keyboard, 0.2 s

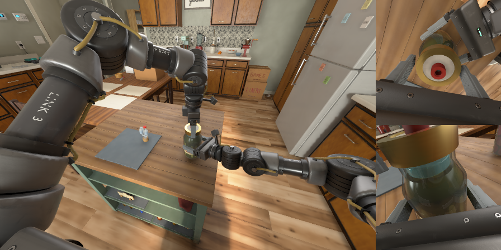R 21 449 453, -72 25 65, 67 0 74, 91. L 23 361 450, 0 100 0, -1 0 -100, 84. Base. Camera 529, 0 60 80, 100 0 0

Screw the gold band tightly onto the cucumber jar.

R> x10 L> z3
